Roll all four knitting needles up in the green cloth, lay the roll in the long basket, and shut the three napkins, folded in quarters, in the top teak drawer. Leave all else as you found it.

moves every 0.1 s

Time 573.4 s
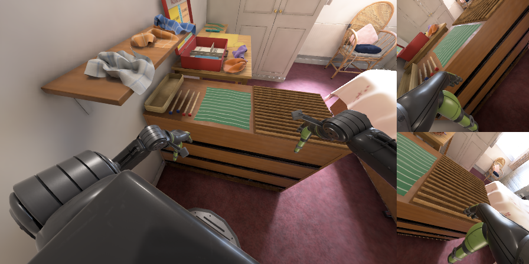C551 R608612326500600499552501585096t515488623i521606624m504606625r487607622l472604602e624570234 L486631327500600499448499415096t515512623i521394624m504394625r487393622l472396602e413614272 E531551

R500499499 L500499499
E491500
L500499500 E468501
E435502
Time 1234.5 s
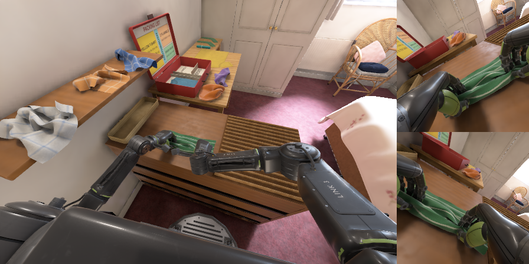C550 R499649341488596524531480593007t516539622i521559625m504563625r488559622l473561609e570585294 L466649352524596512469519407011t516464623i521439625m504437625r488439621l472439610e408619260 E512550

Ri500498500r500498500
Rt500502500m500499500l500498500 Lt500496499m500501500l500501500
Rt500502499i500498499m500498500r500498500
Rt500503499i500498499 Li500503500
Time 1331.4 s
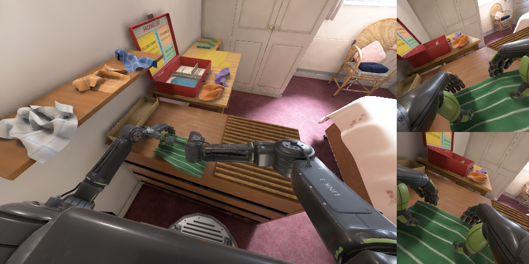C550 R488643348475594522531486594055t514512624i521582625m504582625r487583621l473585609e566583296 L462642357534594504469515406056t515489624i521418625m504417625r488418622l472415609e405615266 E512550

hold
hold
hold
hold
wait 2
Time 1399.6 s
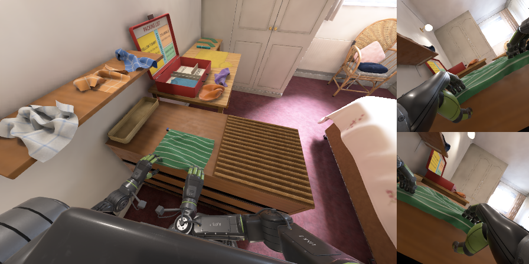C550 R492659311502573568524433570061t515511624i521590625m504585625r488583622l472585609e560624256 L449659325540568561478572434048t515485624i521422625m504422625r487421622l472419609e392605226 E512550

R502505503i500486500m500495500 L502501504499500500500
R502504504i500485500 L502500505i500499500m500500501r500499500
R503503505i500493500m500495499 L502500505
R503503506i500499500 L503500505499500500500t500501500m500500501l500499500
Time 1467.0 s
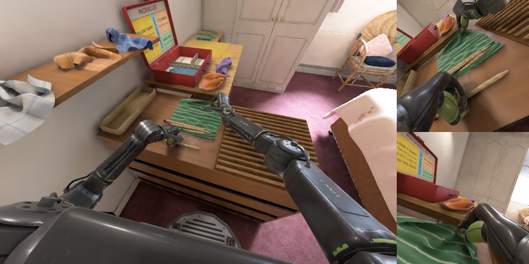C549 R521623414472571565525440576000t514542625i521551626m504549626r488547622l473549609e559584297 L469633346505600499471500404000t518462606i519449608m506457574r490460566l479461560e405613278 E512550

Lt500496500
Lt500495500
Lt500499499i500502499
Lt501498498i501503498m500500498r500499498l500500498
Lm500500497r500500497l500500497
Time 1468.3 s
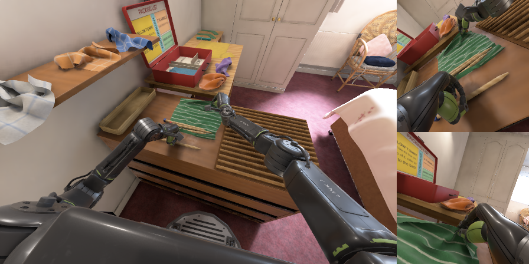C549 R521623414472571565525440576000t514542625i521551626m504549626r488547622l473549609e559584297 L469630346505600499471500404000t518460606i520449608m506457569r490459561l478460555e405613279 E512550

L501489500
L500490500
L501491500
L501493500t500499499i500502499
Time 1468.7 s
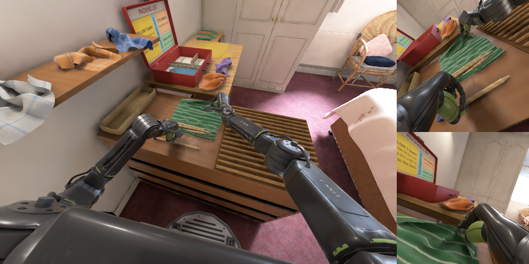C549 R521623414472571565525440576000t514542625i521551626m504549626r488547622l473549609e559584297 L469627346505600499471500404000t518460606i520449608m506457569r490459561l478460555e406612282 E512550

hold
hold
L500498499
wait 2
L501502499
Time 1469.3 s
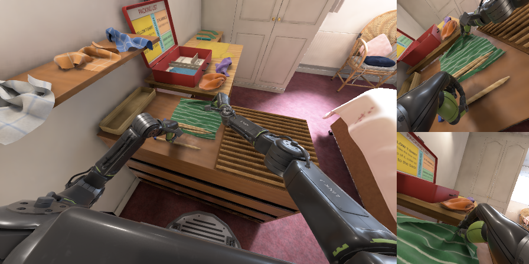C549 R521623414472571565525440576000t514542625i521551626m504549626r488547622l473549609e559584297 L469626347505600499471500404000t517461606i519449608m506457569r490459561l478460555e406611282 E512550

L501505499t500499499i500500499
L502506498t500504500i499494500m500500502r500500502l500500502
L502507498i499492500m500499504r500501505
L501508498t500512501i498485501
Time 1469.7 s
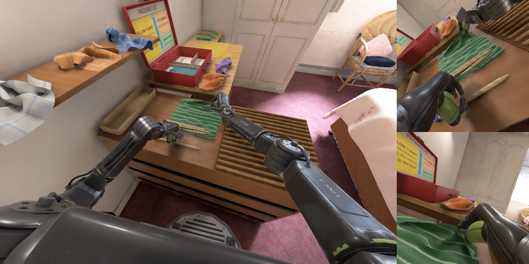C549 R521623414472571565525440576000t514542625i521551626m504549626r488547622l473549609e559584297 L470629346505600499471500404000t517463606i519444607m506456571r490459563l478460557e406612281 E512550

L501507499m500500502l500500502
L500506499i499493500m500500502
L501505499t500502500
L501505499m500500501l501501501
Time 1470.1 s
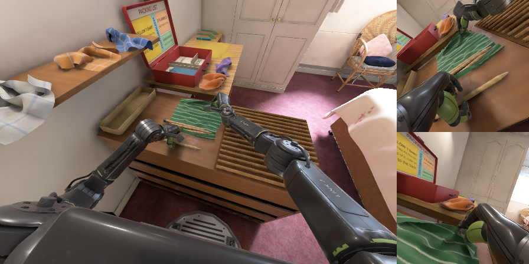C549 R521623414472571565525440576000t514542625i521551626m504549626r488547622l473549609e559584297 L470632346505600499471500404014t517473607i517433608m506456574r490460566l478460559e406613279 E512550

L501505499i500501500
L500505499
L500505499
L500504499
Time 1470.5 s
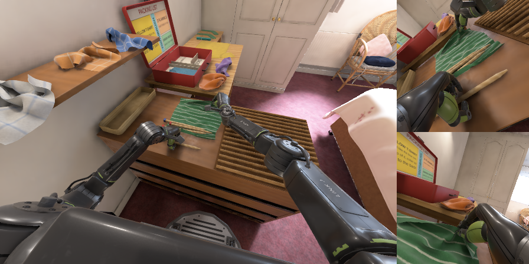C549 R521623414472571565525440576000t514542625i521551626m504549626r488547622l473549609e559584297 L470635346505600499471500404013t517473606i517433608m506456574r490460566l479461559e405614278 E512550

L500503500
L501502500
L501501499
hold
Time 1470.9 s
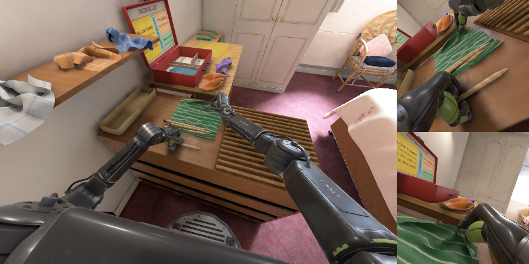C549 R521624414472571565525440576000t514542625i521551626m504549626r488547622l473549609e559584297 L470637346505600499471500404013t517473607i517433608m506456574r490460566l479461559e406614277 E512550

L500499499
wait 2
Lt500499500i500502500
Lt500495500i501505500
Li501505500
Li500505500
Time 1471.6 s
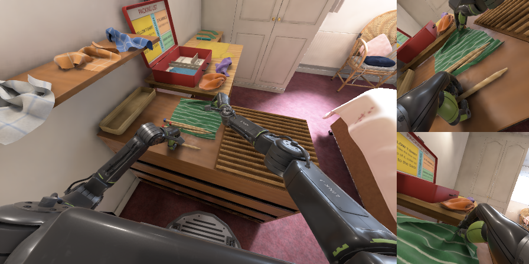C549 R521623414472571565525440576000t514542625i521551626m504549626r488547622l473549609e559584297 L470637346505600499471500404008t517470607i518437608m506456574r490460566l479461559e405614277 E512550

Lt500498500i500505500
Lt500498500i500505500
Lt500498500i501506500
Lt500497500i500503500
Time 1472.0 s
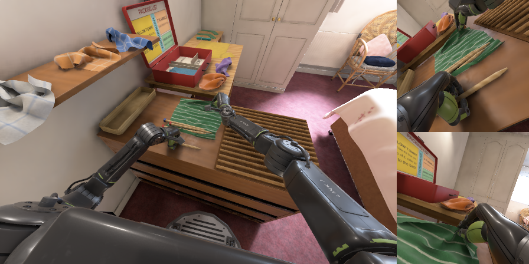C549 R521623414472571565525440576000t514542625i521551626m504549626r488547622l473549609e559584297 L470637346505600499471500404002t517467607i518443609m506456574r490460566l479461559e405614277 E512550

Lt500499498i500502498
Lt501497498i501504497m500500497r500500498l500500498
Lt501497498i501504497r500500497
Lt501495498i501505498m500500497l501500497
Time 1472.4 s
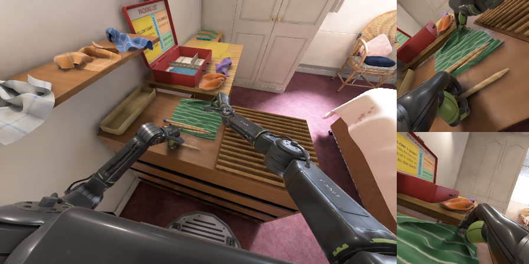C549 R521624414472571565525440576000t514542625i521551626m504549626r488547622l473549609e559584297 L470637346505600499471500404001t518466606i519444608m506456571r490460564l479461557e405614277 E512550

L501499499m500500497r500500497
Lm500500497r500500497l501500498
Lt500496498m500500497r500500497l500500498
hold
Lm500500497r500500497l500500498
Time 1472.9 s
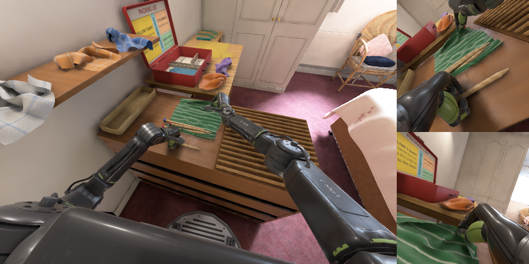C549 R521623414472571565525440576000t514542625i521551626m504549626r488547622l473549609e559584297 L470637346505600499471500404001t518466606i519444608m507456567r491460560l479461554e405614277 E512550

hold
Lm500500497r499499498l500499498
hold
hold
L500496499m500499499r500499499l500499499
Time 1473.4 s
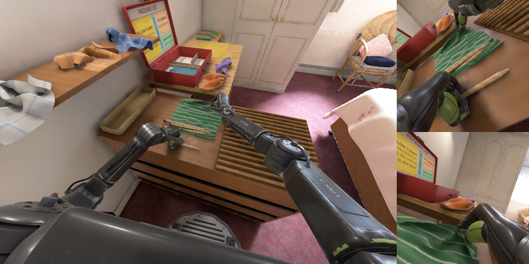C549 R521623414472571565525440576000t514542625i521551626m504549626r488547622l473549609e559584297 L470637346505600499471500404001t518466606i519444608m507456564r490460557l479460552e405614277 E512550

L501494499
L501492500
L501491500r500498499
L500490500
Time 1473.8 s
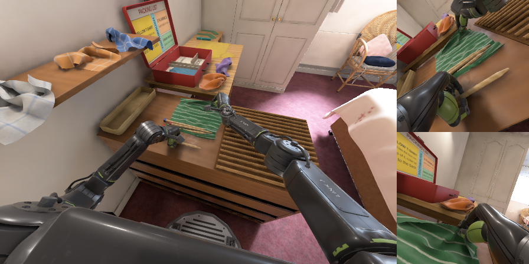C549 R521623414472571565525440576000t514542625i521551626m504549626r488547622l473549609e559584297 L470634346505600499471500404001t518466606i519444608m507455563r490458556l478459551e406613278 E512550

L500490500
L501490500
L501491499
L501492499
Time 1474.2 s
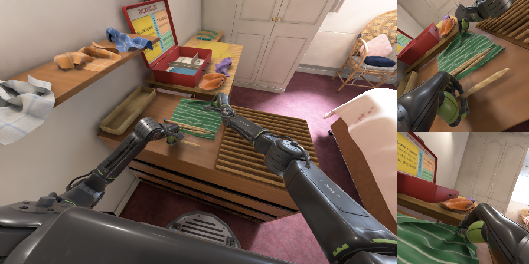C549 R521623414472571565525440576000t514542625i521551626m504549626r488547622l473549609e559584297 L470630347505600499471500404001t518466606i519444608m507455563r490457556l478459551e406613280 E512550

L501494499
hold
hold
L501499500
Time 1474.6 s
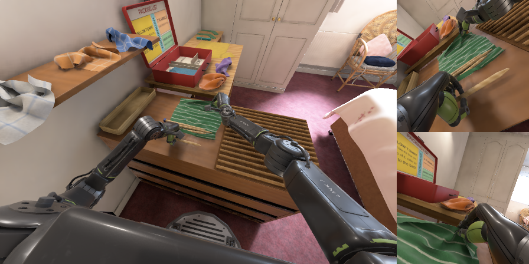C549 R521623414472571565525440576000t514542625i521551626m504549626r488547622l473549609e559584297 L470629346505600499471500404001t518466606i519444608m507455563r490457556l478459551e406612281 E512550

L502496504
L503493507500500499500
L504491510501501498500
L505490512
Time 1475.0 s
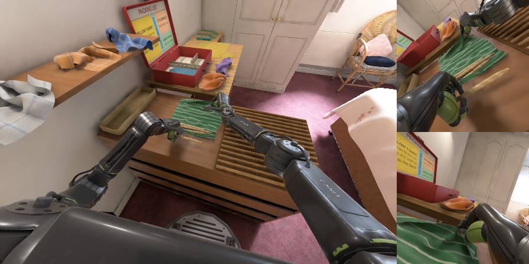C549 R521624414472571565525440576000t514542625i521551626m504549626r488547622l473549609e559584297 L471627350506600499470501405001t518466606i519444608m507455563r490457556l478459551e407612283 E512550

L506489513502501498500
L506490514502501498500
L506492516502501498500
L507494517502501498500
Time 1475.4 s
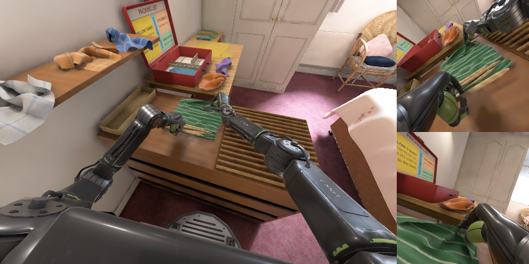C549 R521623414472571565525440576000t514542625i521551626m504549626r488547622l473549609e559584297 L474623357509600501469504405001t518466606i519444608m507455563r490457556l478459551e411611288 E512550

L508496519502501498500
L509498521502501498500
L511499524502501498500
L512499527502500498500
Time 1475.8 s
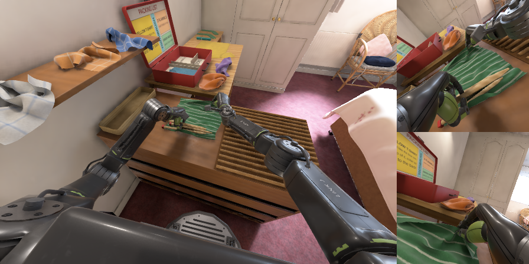C549 R521623414472571565525440576000t514542625i521551626m504549626r488547622l473549609e559584297 L478623368512599503467507406001t518466606i519444608m507455563r490457556l478459551e415610293 E512550

L513499530503500497500
L513500531503501497500
L513500531503501498500
L514500531502500498500
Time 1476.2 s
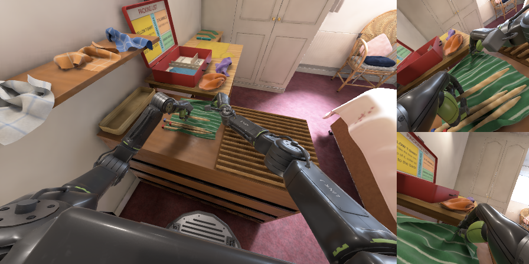C550 R521624413472571565525440576000t514542625i521551626m504549626r488547622l473549609e559584297 L484624382516599506467511406001t518466606i519444608m507455563r490457556l478459551e423607300 E512550

L514500530502500497500
L513500528503500498500
L512500525503500498500
L511501522
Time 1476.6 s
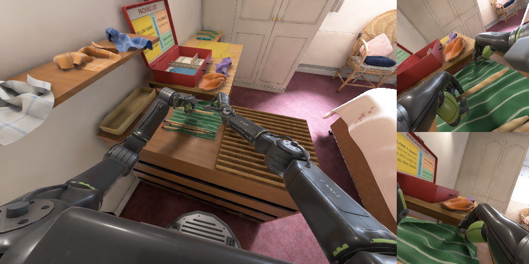C550 R521624413472571565525440576000t514542625i521551626m504549626r488547622l473549609e559584297 L490625394519598508467515407001t518466606i519444608m507455563r490457556l478459551e431603306 E512550

L510502520502500499500
L509502518502500499500
L509504517
L509506517501500499500
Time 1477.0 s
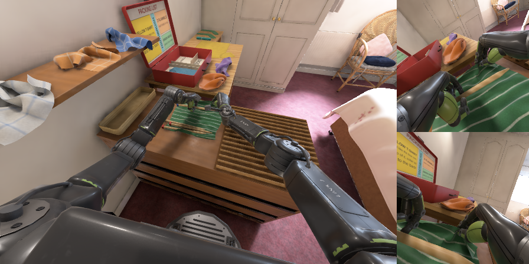C550 R521624413472571565525440576000t514542625i521551626m504549626r488547622l473549609e559584297 L494627402520597510467516407001t518466606i519444608m507455563r490457556l478459551e437600310 E512550

L509506516502500498500
L507506514
L507507512
L506506511
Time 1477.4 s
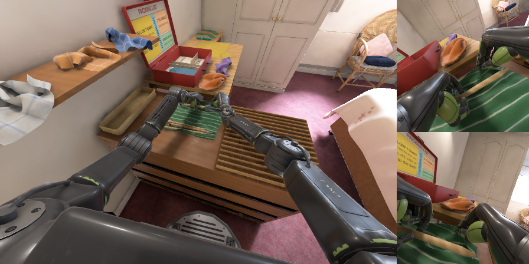C550 R521624413472571565525440576000t514542625i521551626m504549626r488547622l473549609e559584297 L497631409522597511467518407001t518466606i519444608m507455563r490457556l478459551e443596314 E512550

L505505508
L504502506501500499500
L503501503
hold
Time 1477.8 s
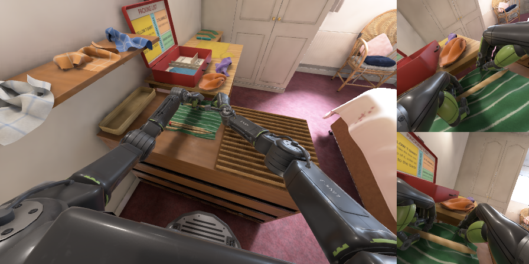C550 R521624413472571565525440576000t514542625i521551626m504549626r488547622l473549609e559583297 L498632411523597511467519408001t518466606i519444608m507455563r490457556l478459551e447593315 E512550

hold
hold
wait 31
R501496499 L500499498500500501500
R501494499 L500501498500499502500
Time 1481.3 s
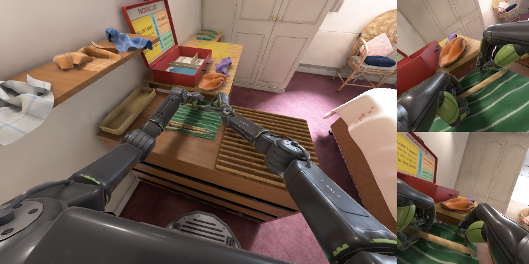C550 R521623413472571565525440576000t514542625i521551626m504549626r488547622l473549609e559583297 L498632411522597511467519408001t518466606i519444608m507455563r490457556l478459551e447593315 E512550

R501493498 L500503497500499502500
R500493498 L500504496500500502500
R501493498 L500503497500500502500
R501494499 L500502498
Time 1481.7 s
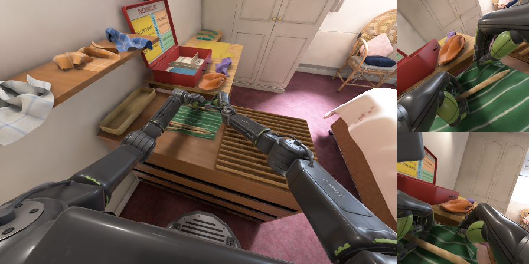C550 R521621413472571565525440576000t514542625i521551626m504549626r488547622l473549609e561582297 L498634411519597511467517407001t518466606i519444608m507455563r490457556l478459551e447594315 E512550

R501496499 L501502499500500501500
L500502500500500502500
L501500502
L502500502499500501500
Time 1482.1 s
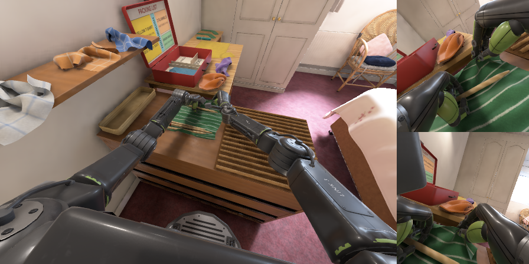C550 R521620413472571565525440576000t514542625i521551626m504549626r488547622l473549609e561582297 L498636411517598511467517407001t518466606i519444608m507455563r490457556l478459551e448593315 E512550

L502500502
L501500501
R500497498
hold
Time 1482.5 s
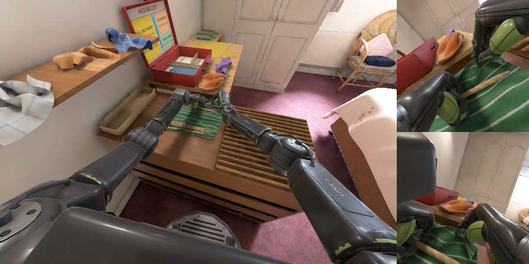C550 R521620413472571565525440576000t514542625i521551626m504549626r488547622l473549609e561582297 L498636412517598510466515407001t518466606i519444608m507455563r490457556l478459551e449592316 E512550

R500498499
hold
hold
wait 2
Li501506497
